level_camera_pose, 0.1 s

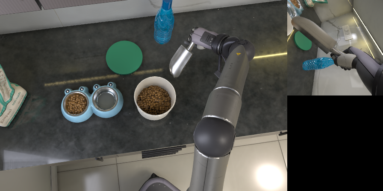R 170 797 439, -10 87 49, -88 -30 36, 0, tips 34 62 81, 19 27 67, 5 32 53, -9 35 55. Camera 1936, 0 96 29, 100 0 0
R543699360490587549412470536000t500500500i500500500m500500500r500500500

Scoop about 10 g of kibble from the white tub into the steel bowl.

R538695356491579561408470524000t499502498i500498498m500503498r500501499
